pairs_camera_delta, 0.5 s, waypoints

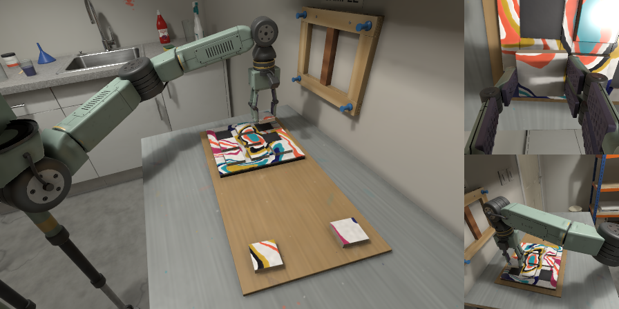R 106 -138 803, 8 80 59, -95 23 -19, 53. Base. Camera 459, -8 -80 -60

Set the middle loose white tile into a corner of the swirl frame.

position x=+0 y=-5 z=+12 rotation rx=+0.9 ry=+2.2 rz=+1.6 grip=-9 | base forward=+0 left=+0 turn_left=+0.0
